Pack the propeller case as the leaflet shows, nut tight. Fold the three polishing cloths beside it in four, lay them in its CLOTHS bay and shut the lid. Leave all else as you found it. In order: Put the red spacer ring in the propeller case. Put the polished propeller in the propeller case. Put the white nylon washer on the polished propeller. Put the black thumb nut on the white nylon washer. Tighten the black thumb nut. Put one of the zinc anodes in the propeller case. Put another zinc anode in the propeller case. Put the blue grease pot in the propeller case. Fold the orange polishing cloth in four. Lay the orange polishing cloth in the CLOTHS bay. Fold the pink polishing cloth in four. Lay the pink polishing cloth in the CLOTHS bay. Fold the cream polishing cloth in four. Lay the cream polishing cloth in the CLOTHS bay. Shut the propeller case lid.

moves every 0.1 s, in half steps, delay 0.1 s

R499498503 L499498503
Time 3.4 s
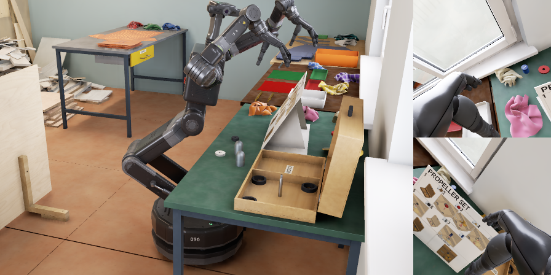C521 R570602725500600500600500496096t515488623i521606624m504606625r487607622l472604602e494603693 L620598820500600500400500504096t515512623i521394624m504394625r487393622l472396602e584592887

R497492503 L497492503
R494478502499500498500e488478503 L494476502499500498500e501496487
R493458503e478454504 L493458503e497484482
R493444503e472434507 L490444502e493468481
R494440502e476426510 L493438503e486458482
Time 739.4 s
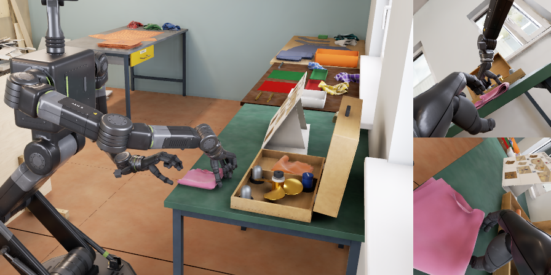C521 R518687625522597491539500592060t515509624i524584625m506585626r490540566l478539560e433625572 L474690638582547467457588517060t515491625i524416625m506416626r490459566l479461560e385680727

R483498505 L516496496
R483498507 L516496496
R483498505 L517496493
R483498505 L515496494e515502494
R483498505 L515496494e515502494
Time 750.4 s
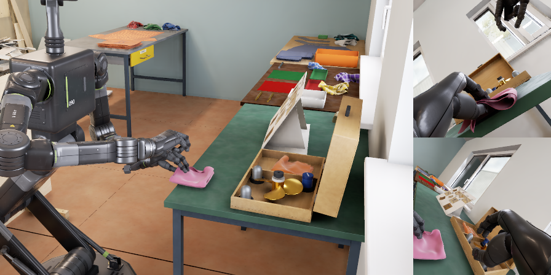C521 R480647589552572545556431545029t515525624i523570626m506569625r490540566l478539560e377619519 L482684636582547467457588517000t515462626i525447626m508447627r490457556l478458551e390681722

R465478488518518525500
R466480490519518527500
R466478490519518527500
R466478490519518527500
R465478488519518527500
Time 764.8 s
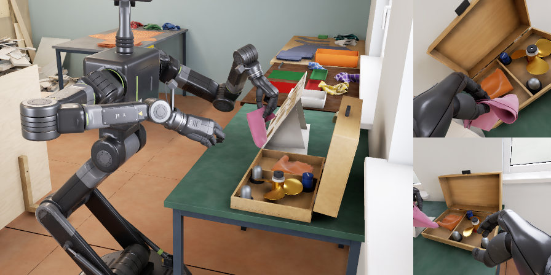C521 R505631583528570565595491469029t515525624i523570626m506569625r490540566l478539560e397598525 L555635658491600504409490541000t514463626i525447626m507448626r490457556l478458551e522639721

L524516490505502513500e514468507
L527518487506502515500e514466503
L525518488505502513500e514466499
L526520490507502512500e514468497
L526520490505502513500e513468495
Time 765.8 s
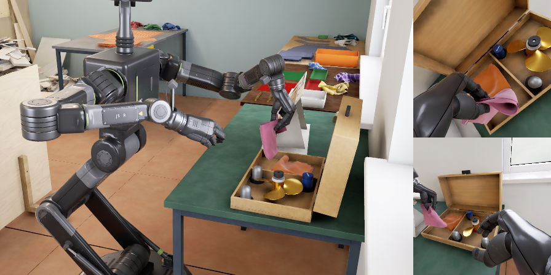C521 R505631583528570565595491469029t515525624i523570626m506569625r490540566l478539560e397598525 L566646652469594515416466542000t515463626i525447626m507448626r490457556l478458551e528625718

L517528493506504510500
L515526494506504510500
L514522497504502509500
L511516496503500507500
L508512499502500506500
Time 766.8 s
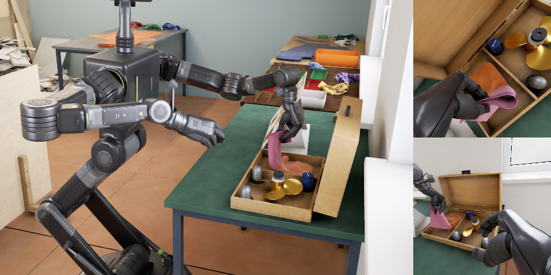C521 R505631583528570565595491469029t515525624i523570626m506569625r490540566l478539560e397598525 L572654649459588521422453541000t515463626i525447626m507448626r490457556l478458551e529624710

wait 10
L498500501500504500500
L496500500500510500500
L493502498500514500500
L493502498500516500500
L493504498500516500500
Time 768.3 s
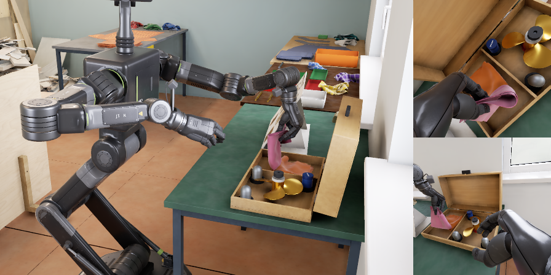C521 R505631583528570565595491469029t515525624i523570626m506569625r490540566l478539560e397598525 L571655649460588524424453545000t515463626i525447626m507448626r490457556l478458551e529624709

L495504498500516500500
L499508496501512502500
L501512497501508502500
L506514498
L507516497
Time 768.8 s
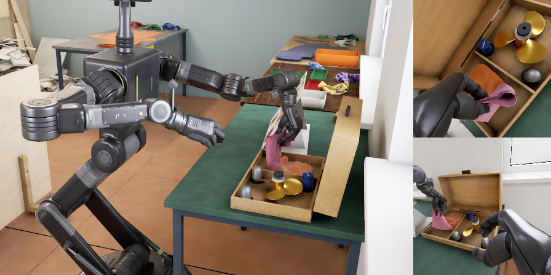C521 R505631583528570565595491469029t515525624i523570626m506569625r490540566l478539560e397598525 L571657648462588529430452553000t515463626i525447626m507448626r490457556l478458551e528624708

L510516498501498502500
L512516497
L514514499503496501500
L514514497502494499500
L516512498500494500500
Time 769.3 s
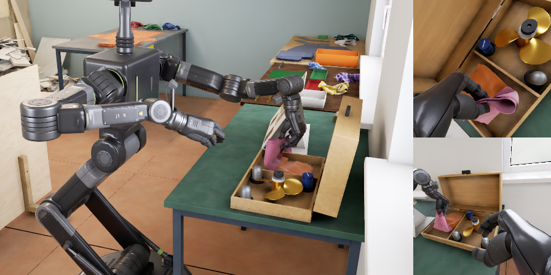C521 R505631583528570565595491469029t515525624i523570626m506569625r490540566l478539560e397598525 L573661647461587530430451552000t515463626i525447626m507448626r490457556l478458551e528625705

L516512498500494500500
L514512499500494500500
L512512497500494500500
L509508501
L506504500500496500500
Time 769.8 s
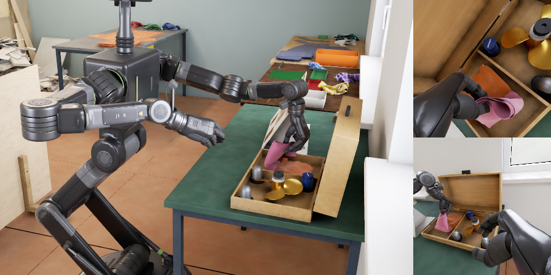C521 R505631583528570565595491469029t515525624i523570626m506569625r490540566l478539560e397598525 L577665646459587528428450549000t515463626i525447626m507448626r490457556l478458551e528624701

hold
hold
hold
hold
hold
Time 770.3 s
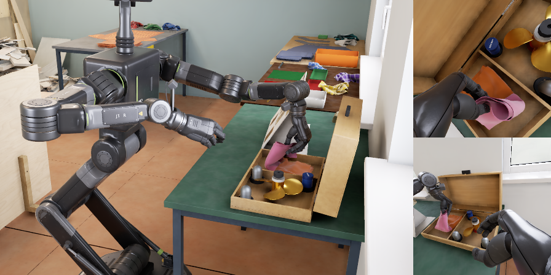C521 R505631583528570565595491469029t515525624i523570626m506569625r490540566l478539560e397598525 L578666645458587527427450547000t515463626i525447626m507448626r490457556l478458551e528623700

hold
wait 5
L497492503
L493486505500502500500
L491480506
L490476506499502498500
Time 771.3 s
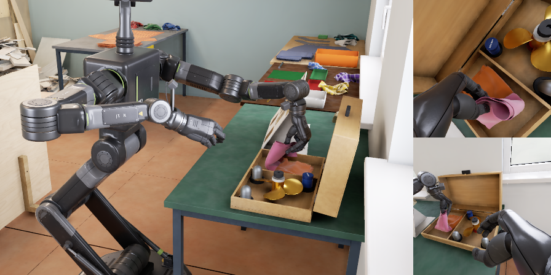C521 R505631583528570565595491469029t515525624i523570626m506569625r490540566l478539560e397598525 L578665646458587527427450547000t515463626i525447626m507448626r490457556l478458551e528623700

L487474505
L485474506
L486474508498502501500
L488474507
L485476506
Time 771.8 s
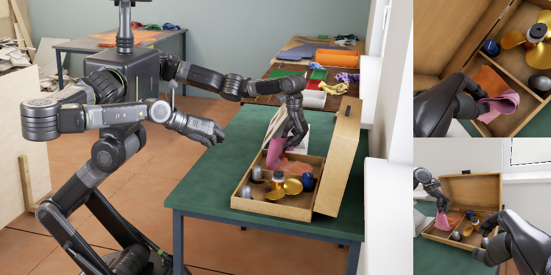C521 R505631583528570565595491469029t515525624i523570626m506569625r490540566l478539560e397598525 L575660646459587528427451548000t515463626i525447626m507448626r490457556l478458551e529623704

L481478507500502500500
L480482508
L478484509501504502500
L478488509501504504500
L476492510501504504500
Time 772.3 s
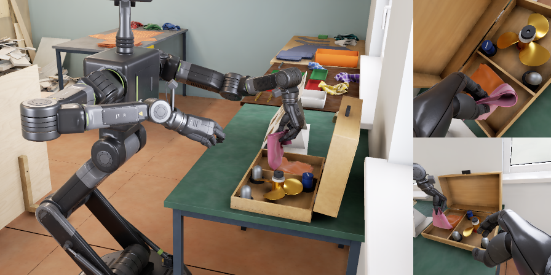C521 R505631583528570565595491469029t515525624i523570626m506569625r490540566l478539560e397598525 L571654648460587528428451550000t515463626i525447626m507448626r490457556l478458551e529623707

L475500508503504503500
L477504507503506503500
L479508506e501500513
L483508507501504504500e500496517
L485506506e501494513
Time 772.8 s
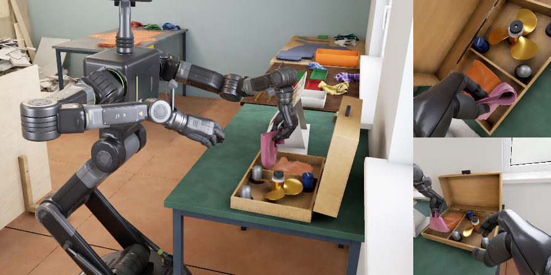C521 R505631583528570565595491469029t515525624i523570626m506569625r490540566l478539560e397598525 L566654649459586531432448552000t515463626i525447626m507448626r490457556l478458551e528625709

L489506504501502502500e501496508
Le500496506
hold
hold
hold
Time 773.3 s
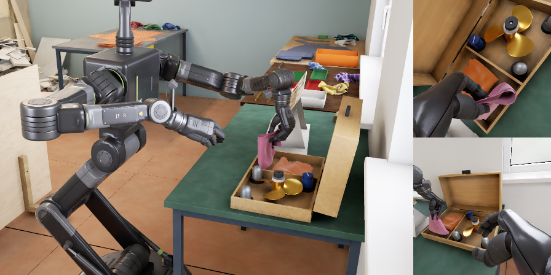C521 R505631583528570565595491469029t515525624i523570626m506569625r490540566l478539560e397598525 L563656650458585533433447552000t515463626i525447626m507448626r490457556l478458551e529624711

hold
hold
hold
hold
hold
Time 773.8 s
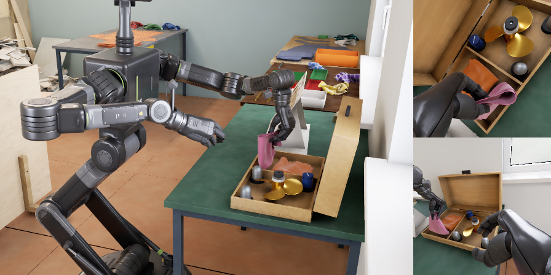C521 R505631583528570565595491469029t515525624i523570626m506569625r490540566l478539560e397598525 L563656650458585533433447552000t515463626i525447626m507448626r490457556l478458551e529624711

hold
hold
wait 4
L503498501
L509500501
L516502498
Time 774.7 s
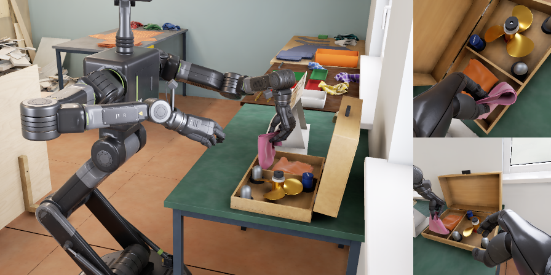C521 R505631583528570565595491469029t515525624i523570626m506569625r490540566l478539560e397598525 L564656650458585533433447552000t515463626i525447626m507448626r490457556l478458551e529624711

L520502496499498498500
L520502496
L521502498497498499500
L523504497497498499500
L522504496
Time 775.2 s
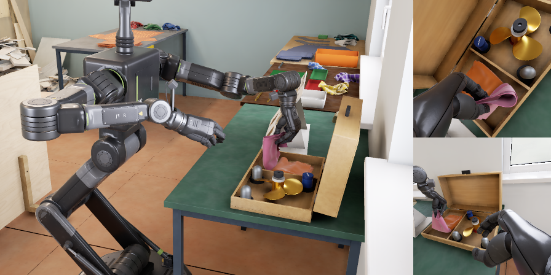C521 R505631583528570565595491469029t515525624i523570626m506569625r490540566l478539560e397598525 L568657649458585532432448552000t515463626i525447626m507448626r490457556l478458551e529622708

L520504496499496498500
L520506496499496498500
L518508497499496498500
L518508497499496498500
L518508497499494498500
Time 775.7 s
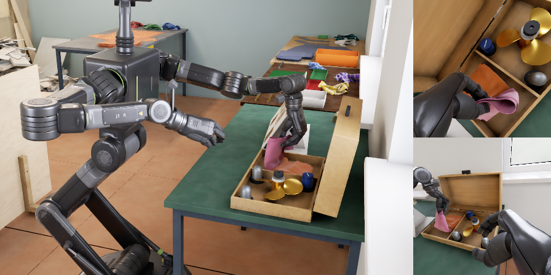C521 R505631583528570565595491469029t515525624i523570626m506569625r490540566l478539560e397598525 L574660647458586530430449550000t515463626i525447626m507448626r490457556l478458551e529621704

L521510498499494498500
L518510497499494498500
L518510497499494498500
L516512498497494499500
L514514499497494499500
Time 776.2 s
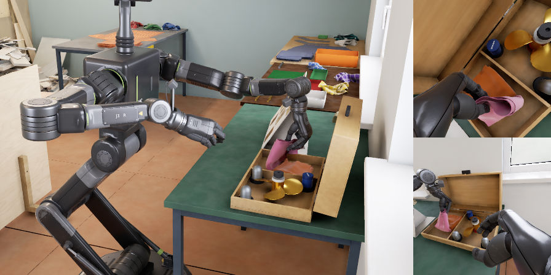C521 R505631583528570565595491469029t515525624i523570626m506569625r490540566l478539560e397598525 L579662646458586528428449547000t515463626i525447626m507448626r490457556l478458551e529620700

L514516499499492498500
L514516499499492498500
L513516499500492500500
L511514500500494500500
L508510499
